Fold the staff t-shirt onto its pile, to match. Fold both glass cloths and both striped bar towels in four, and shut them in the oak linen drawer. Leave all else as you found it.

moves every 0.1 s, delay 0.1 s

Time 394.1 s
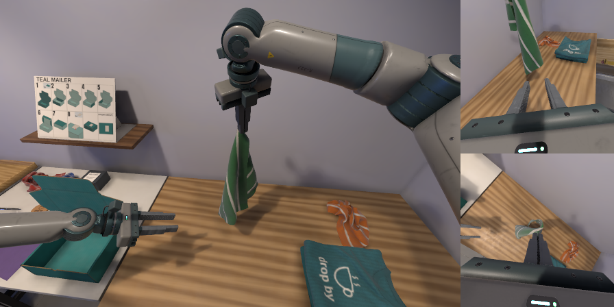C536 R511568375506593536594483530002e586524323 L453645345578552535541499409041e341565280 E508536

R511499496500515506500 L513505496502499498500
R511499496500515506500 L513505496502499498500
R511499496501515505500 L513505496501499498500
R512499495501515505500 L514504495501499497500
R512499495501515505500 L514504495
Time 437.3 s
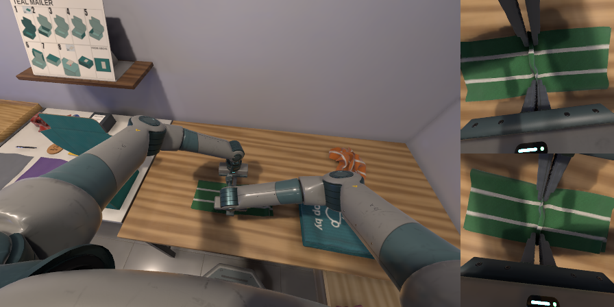C552 R501711330502598522600500492010e579617307 L503712357498599487400499508003e437598344 E510552

hold
hold
R500496498e499496504 L500496498
R500491498 L499491498
R500482498 L500482499e496488505
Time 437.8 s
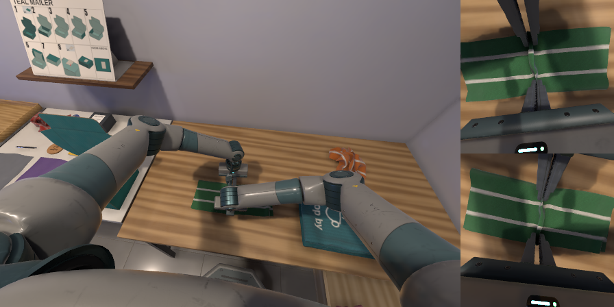C552 R501711330502598521600500492010e579616307 L503711357498599487400499508003e436597344 E510552

R500474498 L500474499e495482508
R499468497 L500467499
R500465498 L500465498
R500464498 L500464499
R500464499 L500464499
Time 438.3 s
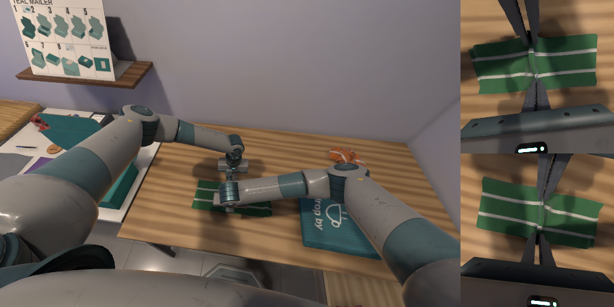C552 R501698329502598521600500492010e582610311 L503699357498599488400499508003e432588347 E510552

R501465499e503481511 L501464500
R502465499 L502463500
R503464500 L504464500
R505464499 L505464500
R506464500 L507464501e503479506
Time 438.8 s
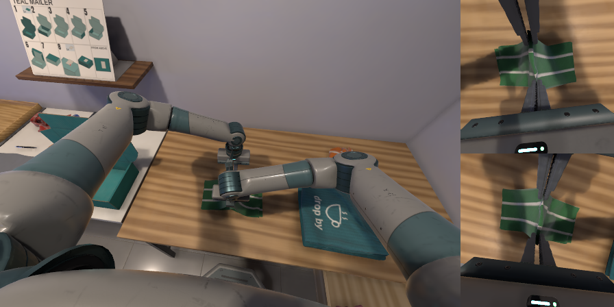C552 R502683330502598521600500492010e584602315 L504683357499599487400499508003e430579350 E510552

R507464500 L508463502
R508464501 L508464502
R508465501 L509465502
R509465501e508477508 L509465502
R508465501 L510465502
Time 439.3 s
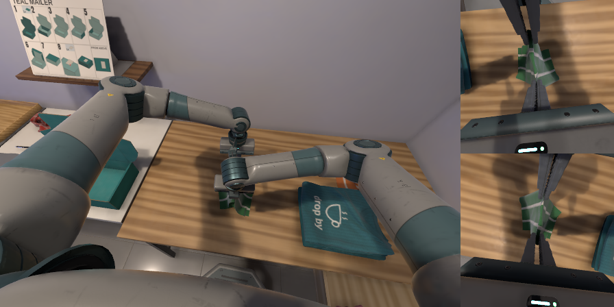C552 R505667330502598521600500492010e588594318 L507668358498599487400499508003e430569352 E510552

R509465501 L510465502
R510466501 L511466502
R512467501 L512465503e509481503
R513466502 L513466503e511481503
R513466502 L514466504e513480503
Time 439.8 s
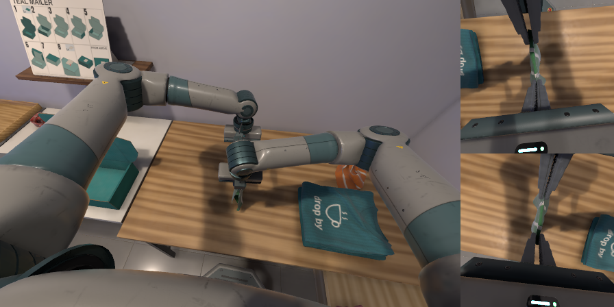C552 R509652332502598521600500492010e593584320 L512653359498599487400499508003e433561353 E510552

R514467502 L515467504
R514469502 L515468504
R513471502 L514471503
R510477501 L511477503
R508483500 L508484502
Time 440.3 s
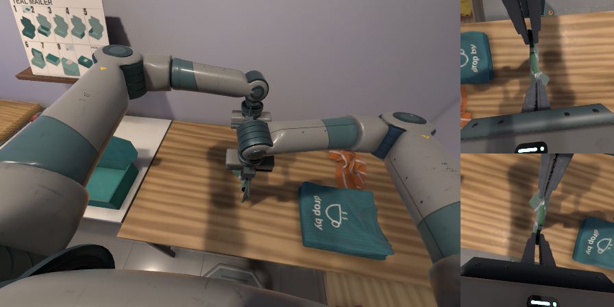C552 R515638333502598521600500492010e598575321 L518639361498599487400499508003e438553354 E510552

R504491499 L505491502
L502496501
hold
hold
hold
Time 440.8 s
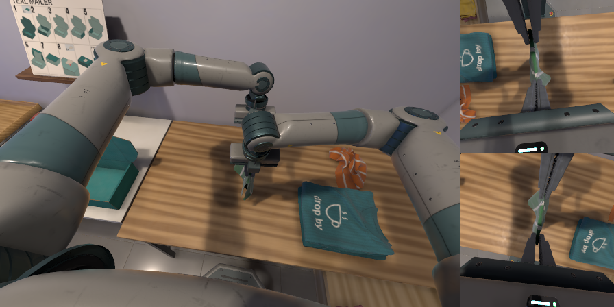C552 R517635333502598521600500492010e599574321 L520636362498599487400499508003e439552354 E510552

hold
hold
hold
hold
hold
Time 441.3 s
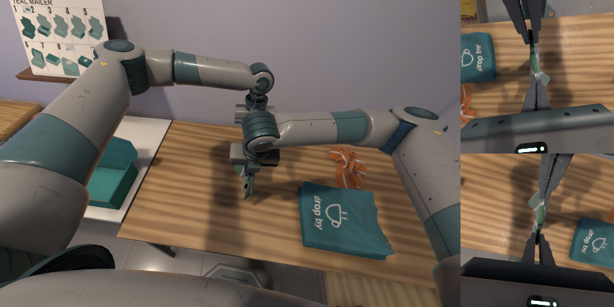C552 R517635333502598521600500492010e599574321 L520636362498599487400499508003e439552354 E510552

hold
hold
hold
hold
hold
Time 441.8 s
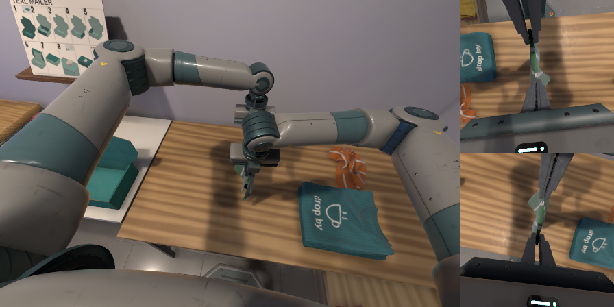C552 R517635333502598521600500492010e599574321 L520636362498599487400499508003e439552354 E510552

hold
hold
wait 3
B500500499
B500498494
B499495486
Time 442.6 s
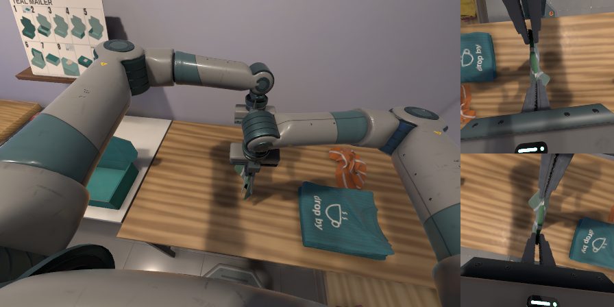C552 R517635333502598521600500492010e600574320 L520636362498599487400499508003e440552354 E510552

B498491476
L503499499 B497487467
B496484458
B495481450
B494478442
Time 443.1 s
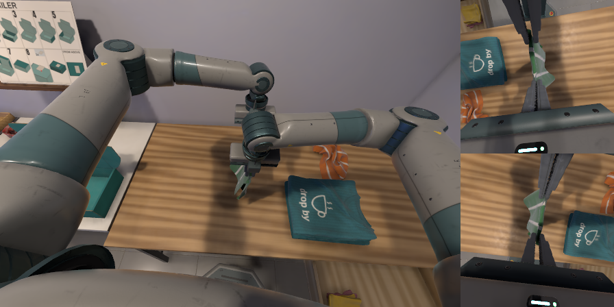C552 R517635333502598521600500492010e603574318 L520636361498599487400499508003e443552354 E510552

B493476435
B492474430
B492472425
B492471422
B492471419
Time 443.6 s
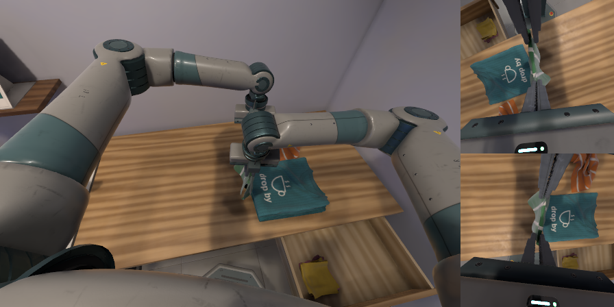C552 R517635333502598521600500492010e604574317 L520635361498599487400499508003e445552355 E510552

B491470418
B491470418
B491470420
B492471422
B492473426
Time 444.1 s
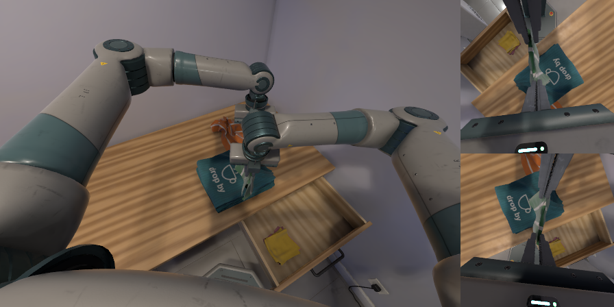C552 R517635333502598521600500492010e604574317 L519635361498599487400499508003e444552355 E510552

B493475431
B493476436
B494479443
B495482451
B497485459
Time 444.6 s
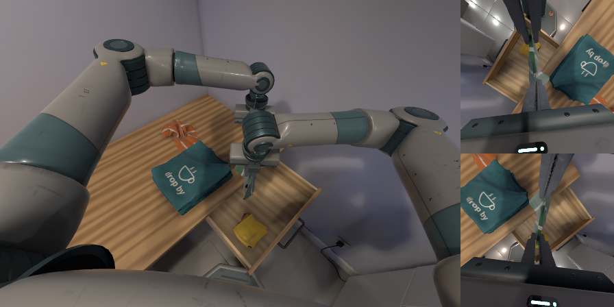C552 R516635333502598521600500492009e601574319 L519635362498599487400499508003e441552355 E510552

B497488467
R497500500 B498492477
B499495487
hold
hold
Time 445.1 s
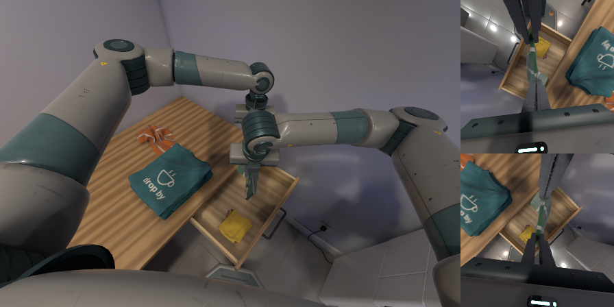C552 R516635334502598521600500492009e599574321 L519635362498599487400499508003e438552354 E510552

hold
hold
hold
hold
hold
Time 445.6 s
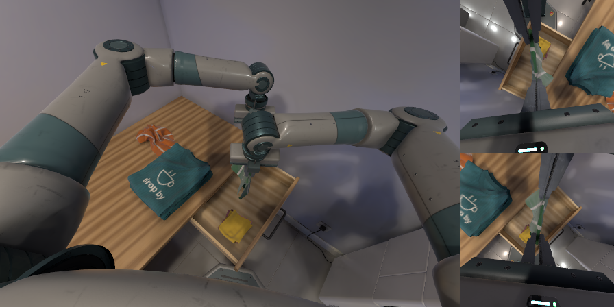C552 R517635334502598521600500492009e600574321 L520636362498599487400499508003e439552354 E510552

R500499499 L500499499
R501499500500499500500 L500499500500499500500
R503499502500497500500 L501499502500497500500
R508499505500494500500 L502499506500494500500
R513499509500491500500 L504499510500491500500
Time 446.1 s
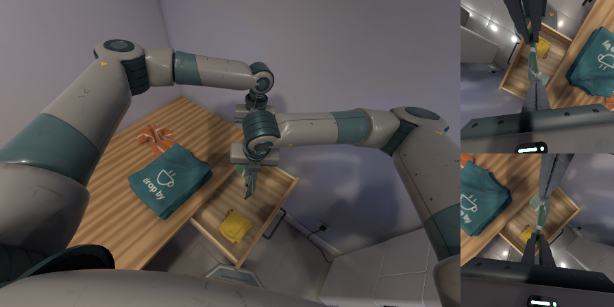C552 R517635334501598521600500494009e601573320 L520635362498599487400499505003e439552354 E510552

R518499513500489500500 L506499513501489500500
R520499515500487500500 L507499515501487500500
R521499516500486500500 L507499516501486500500
R521498517500485500500 L507499515501485500500
R521498517500485500500 L507499515501485500500
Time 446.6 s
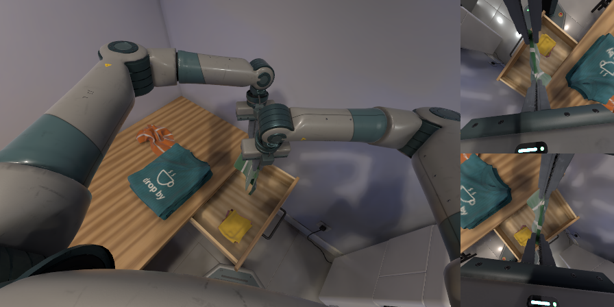C552 R525635341498598521599500513009e612570315 L522636369501599487401499487003e442553354 E510552

R521498518500485500500 L507499515501485500500
R521499518501485500500 L507499515501485500500
R521499519501485500500 L507500515501485500500
R521499518500485500500 L508500514501485500500e514500500
R524499518500485500500 L510500512500485500500
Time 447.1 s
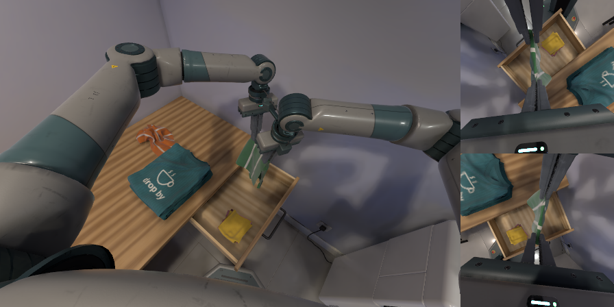C552 R535635349493598520594499535010e621568310 L526636376503599488407499464003e445554354 E510552

R526500517500485500500 L512500511501485500500
R527500517500485500500 L514500511501485500500
R527500518500485500500 L515500510501485500500
R527500518500485500500e513493490 L515501510501485500500
R526500518501485500500 L514501510501484500500
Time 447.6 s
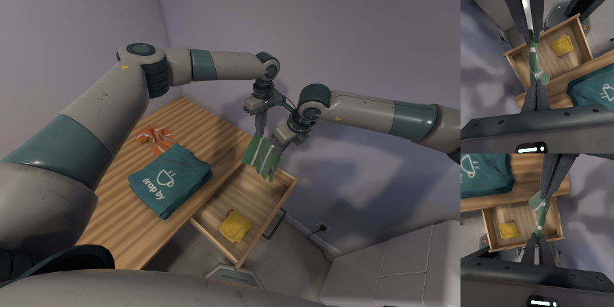C552 R547635358489598517583500556010e629565304 L532636381506599489417499444003e452554353 E510552

R526500518501485500500 L515501510500485500500
R525500518500485500500 L514500509500485500500
R524500518500486499500 L514500508501486500500
R520499515500489499500 L511500507501488500500
R514499511501491499500 L508500505501491500500
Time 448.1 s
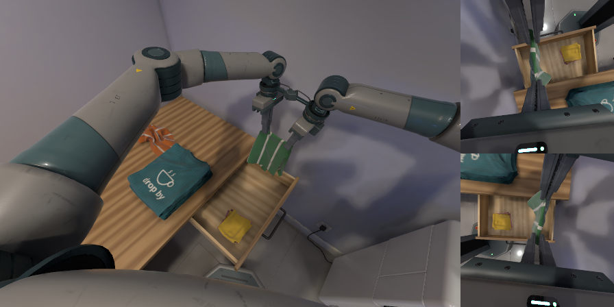C552 R558636366485598514568500573010e633564300 L539637386508599491432499427003e459556352 E510552

R508499507 L504499503500494499500
R503499502500497500500
hold
hold
R499499499
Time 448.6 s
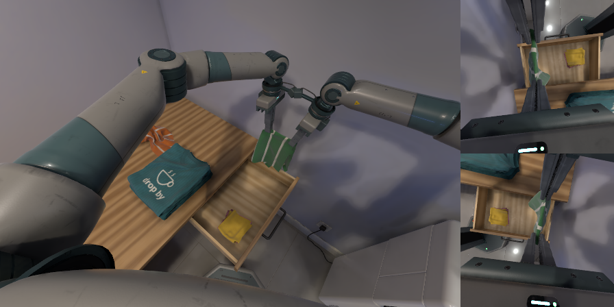C552 R562636368484598514563499578010e633564300 L541637387509599492437499422003e461556352 E510552

hold
hold
hold
R497498499
L497499498
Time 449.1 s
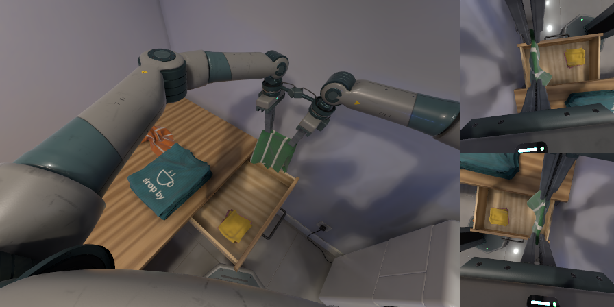C552 R562636368484598514563500578010e633564300 L541637387509599492437499422003e461556352 E510552

hold
hold
hold
hold
R499500499 L499499499
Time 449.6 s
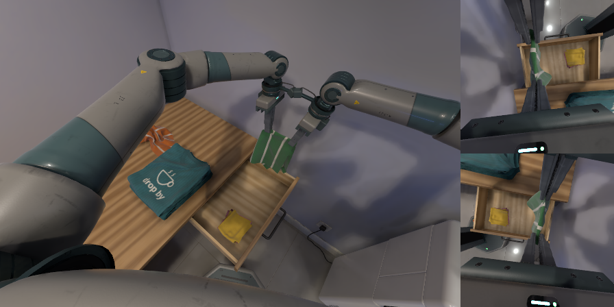C552 R562636369484598514563500578010e633563300 L541637387509599492437499422003e460556352 E510552

R498503499e498504502 L499502499e507502499
R498508498e498509502 L499508499e507508499
R498514498e498516502 L499514499e506516499
R499520499e498522502 L499520499e505523499
R499526499e499526501 L498526499e504528499
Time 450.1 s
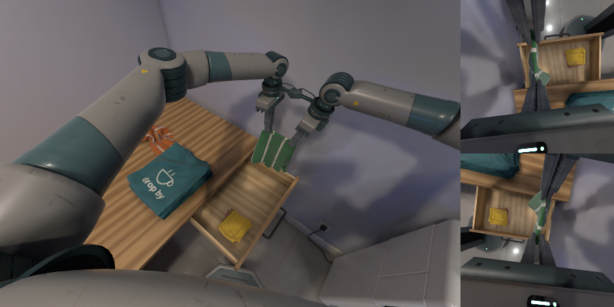C552 R561636368484598514563499578010e633565300 L541638387509599492437499422003e461557352 E510552

R499529499e498528502 L498528499e504530499
R499528499e498529502 L498528498e504530499
R499526499e498529502 L498525498e505529499
R498524499e498528502 L498524498e505528499
R498524499e498526502 L499524499e505528499
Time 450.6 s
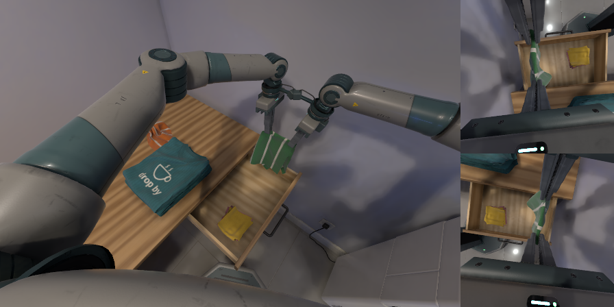C552 R562638368484598513563500578010e633565300 L541639387509599492437499422003e461557352 E510552

R498524499e498527502 L499525499e505529499
R499523499e498527502 L499524499e505528499
R499524499e498527502 L498524499e504527499
R499524499e498526502 L498524499e504527499
R499523499e499524502 L498523499e504527499
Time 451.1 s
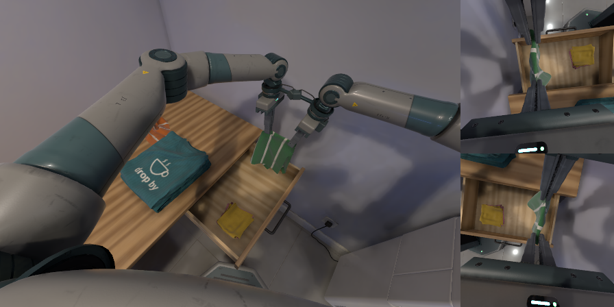C552 R561638369484598513563500578010e633566300 L541639387509599492437499422003e461557352 E510552

R499524499e499526501 L499524499e504528499
R499524499e499527501 L499524499e505529499
R499524499e499527501 L499523498e504527499
R499524499e499527501 L499523498e504527499
R499524499e498526502 L498523499e504528499
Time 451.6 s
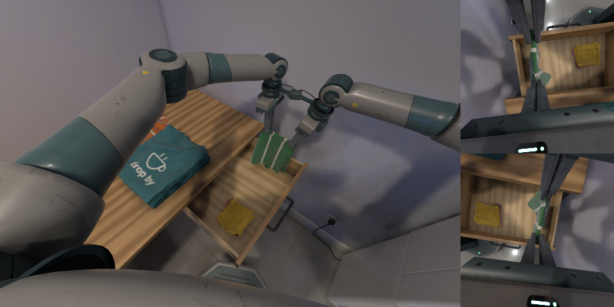C552 R562638369484598514563500578010e633565300 L541639387509599492437499422003e461557352 E510552

R499522499e498524502 L498522499e505527499
R498519499e498522502 L498520499e505524499
R498517499e498520502 L499518499e505521499
R499513499e499518502 L499514499e504519499
R499508499e499513502 Le504513500
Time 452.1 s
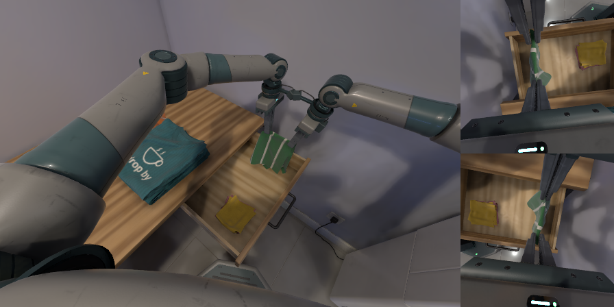C552 R561638369484598514563500578010e633565300 L541639387509599492437499422003e461558352 E510552

hold
hold
hold
R499499499
hold
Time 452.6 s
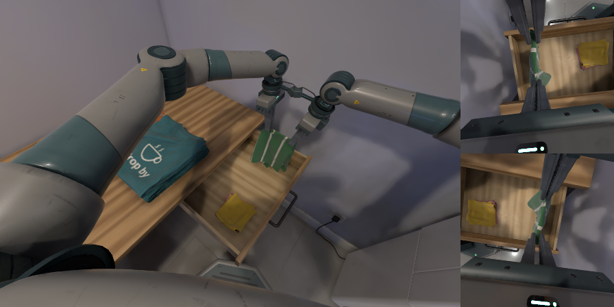C552 R561636369484598514563500578010e633563300 L541637387509599492437499422003e461555352 E510552

hold
hold
E487496
E464490
E442485
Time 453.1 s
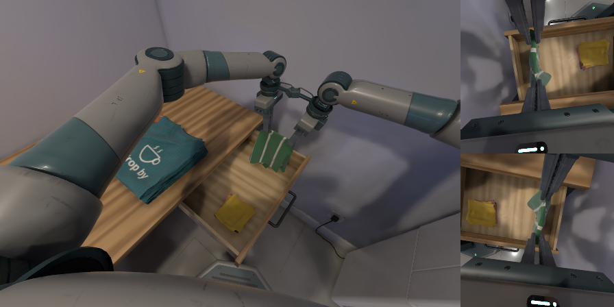C551 R555636371483598513559500581010e630563307 L533637389509599492441499419003e455555350 E507551

E437484
E454489
hold
hold
hold
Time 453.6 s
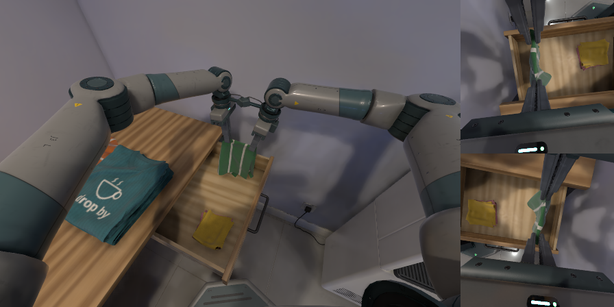C548 R522637380481598509540500592010e610564333 L497638392511599494461499408003e430556337 E494548

hold
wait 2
R498494497 L498495497
R497489495 L497489495
R494481492 L494481492
R492475489 L492475489
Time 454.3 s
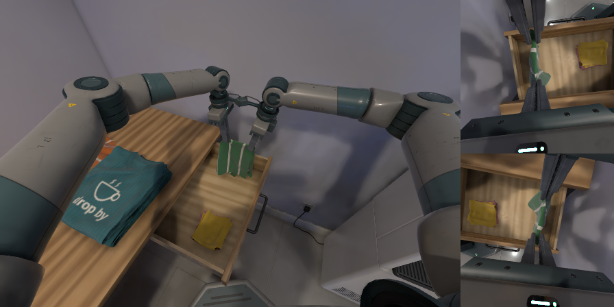C548 R521634378481598509540499592010e609563334 L496635391511599495461499408003e427554336 E494548

R489473487 L488472487
R486474484 L486473485
R484477482 L483476482
R482479480 L483478481
R480481479 L481480479
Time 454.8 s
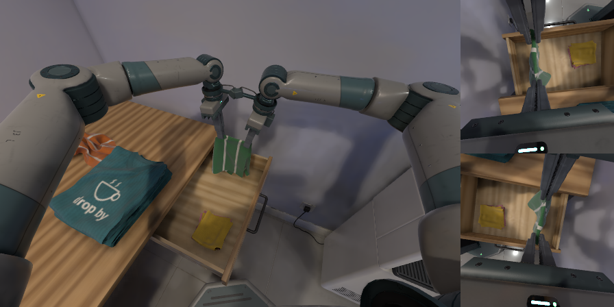C548 R515623372481598509540499592010e607558335 L490624385511599495461500408003e417548334 E494548

R478482477 L479482477e474487493
R476484475 L476484475
R475487474 L475486474
R474490474 L474489474
R475492475 L475491475
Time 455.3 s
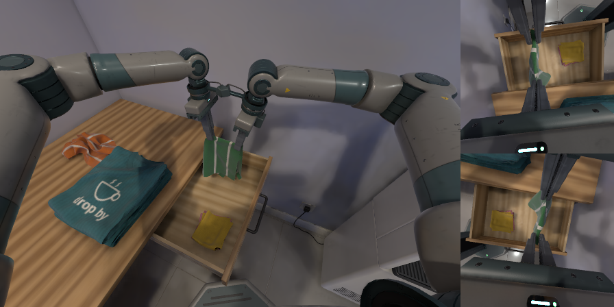C548 R505617362481598509540499592010e601555339 L480618375511599495461500408003e403542330 E494548

R479495479 L479495479
R485497484 L485497484
R492499491 L492498490499500501500
hold
hold
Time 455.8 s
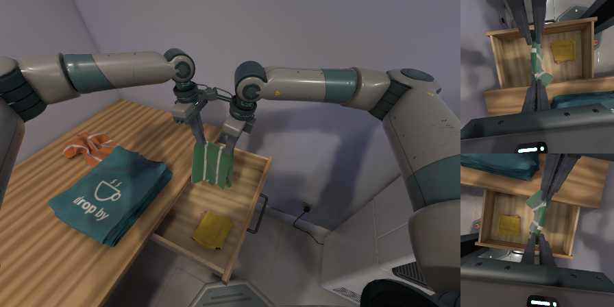C548 R499616356481598509540499592010e596554341 L474617369510599494461499408003e395541327 E494548

hold
hold
hold
hold
hold
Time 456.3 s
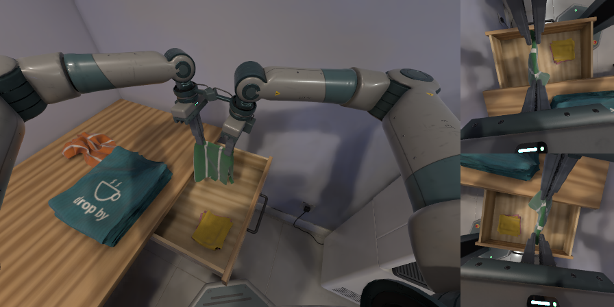C548 R499616356481598509540499592010e596554341 L474617369510599494461499408003e396541327 E494548

R500497499e501497500 L500497499
R500493499e500492500 L500493499e502493501
R500486498e499486500 L500487499e502487501
R500480498e499481500 L500480499e502482501
R500475498e499476500 L500474499e501477501
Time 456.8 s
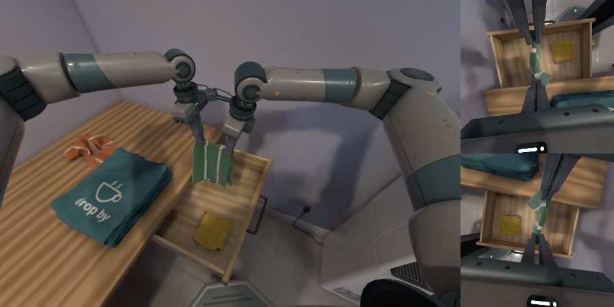C548 R499616356481598509540499592010e596554341 L474617369510599494461499408003e396541327 E494548

R500470499e499472500 L500469499e501473500
R500466499e499471500 L500466499e501472500
R500468499e499473500 L500469499e501474500
R500472499e499476500 L500473499e501477501
R500474499e499476500 L500474499e501477501
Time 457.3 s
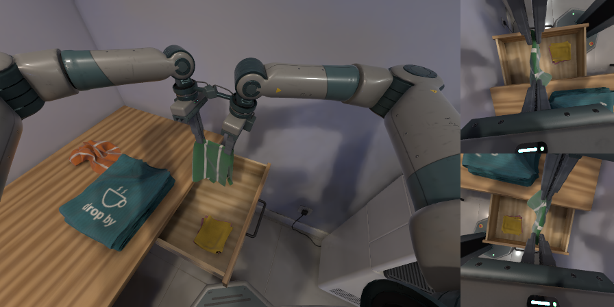C548 R499614356481598509540500592010e596552341 L474615369510599494461499408003e395540327 E494548

R500473499e499475500 L500473499e501476501
R500472499e499474500 L500472498e501474501
R500472498e499475500 L500472498e501474501
R500471498e499474500 L500471498e501474501
R500472499e499474500 L500471499e502474501
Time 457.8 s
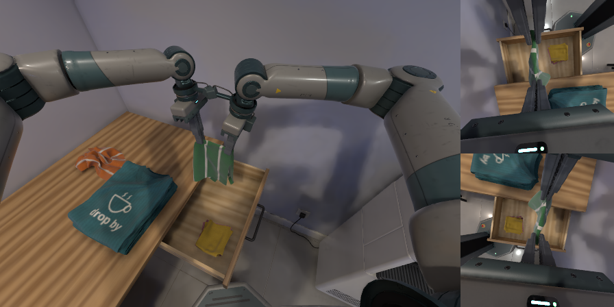C548 R499615356481598509540499592010e596553341 L474615369510599494461499408003e395540327 E494548

R500471499e499473500 L500471499e502474501
R500472499e499474500 L500472499e502474501
R500472499e499474500 L500473499e501475501
R500472499e499474500 L500472499e501475501
R500472499e499474500 L500472499e501474501
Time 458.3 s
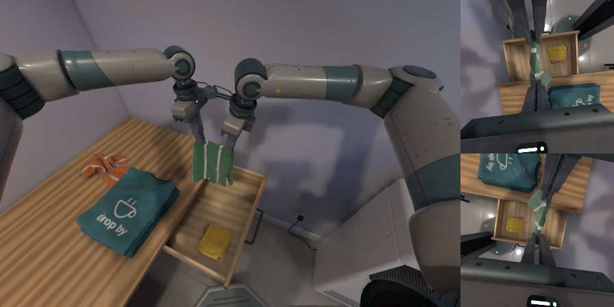C548 R499615356481598509539499592010e596553341 L474615369510599494461499408003e395540327 E494548

R500473498e499475500 L499473499e501475501
R500478498e499477500 L499478498e501477501
R500484498e500484499 L500484498e502483501
hold
L500496499
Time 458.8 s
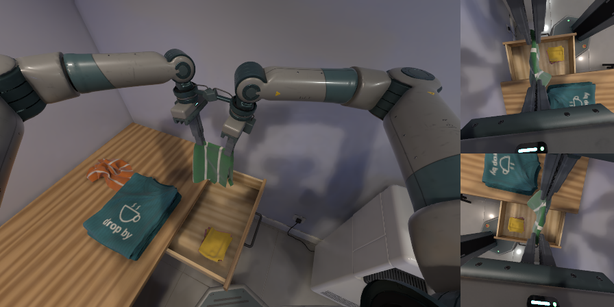C548 R499616356481598509540499592010e596554341 L474617369510599494461499408003e396541327 E494548

hold
hold
hold
hold
hold
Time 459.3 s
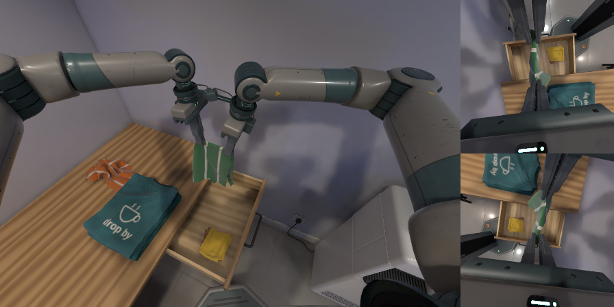C548 R499616356481598509540499592010e596553341 L474617368510599494461499408003e395541327 E494548

B500501502
B500503508
B500506518
B501509528
B501513537
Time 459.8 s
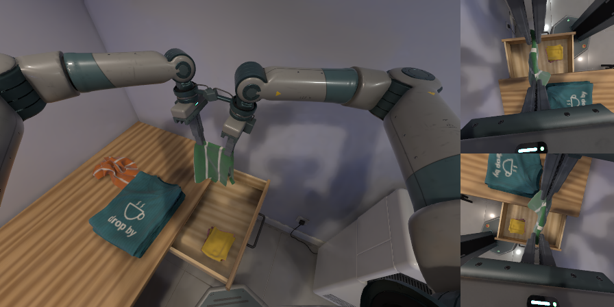C548 R498616356481598509540500592010e594554341 L474617369510599494461498408003e394541327 E494548

B501516545
B501519553
R498498498 B501521560
B500523566
B500524572
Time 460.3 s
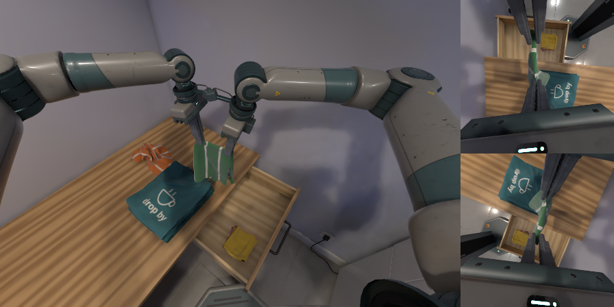C548 R499616356481598508539500592010e595553340 L474617368510599494461498408003e395541326 E494548

B500526576
B500527579
B500528581
B501528582
B501528582
